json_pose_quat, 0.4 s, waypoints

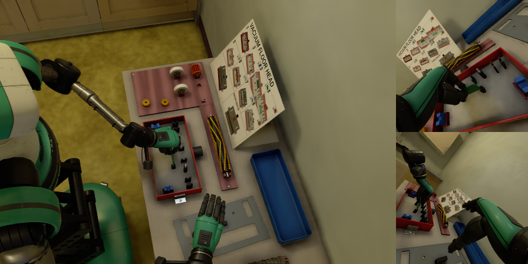R 481 -224 950, 32 56 -77, 36 67 64, 96, tips 15 -12 123, 21 106 124, 4 106 125, -13 107 122, -28 104 102. L 451 63 820, 10 5 -99, -99 -5 -11, 0, tips 15 -39 124, 17 -53 126, 7 -45 63, -10 -43 56, -22 -41 51. Base. Camera 295 -560 2171, 17 44 -88, 96 -27 5
{"right": {"position": [0.481, -0.224, 0.950], "rotation": [0.090, 0.232, 0.911, 0.330], "gripper": 0.096, "thumb": [0.015, -0.012, 0.123], "index": [0.021, 0.106, 0.124], "middle": [0.004, 0.106, 0.125], "ring": [-0.013, 0.107, 0.122], "little": [-0.028, 0.104, 0.102]}, "left": {"position": [0.451, 0.063, 0.820], "rotation": [0.054, -0.723, 0.688, -0.020], "gripper": 0.000, "thumb": [0.015, -0.039, 0.124], "index": [0.017, -0.053, 0.126], "middle": [0.007, -0.045, 0.063], "ring": [-0.010, -0.043, 0.056], "little": [-0.022, -0.041, 0.051]}, "base": [0.000, 0.000, 0.000]}

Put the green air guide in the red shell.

{"left": {"position": [0.452, 0.063, 0.814], "rotation": [0.029, -0.726, 0.685, -0.045], "thumb": [0.018, -0.050, 0.121], "index": [0.018, -0.041, 0.121], "ring": [-0.010, -0.043, 0.055], "little": [-0.021, -0.041, 0.051]}}
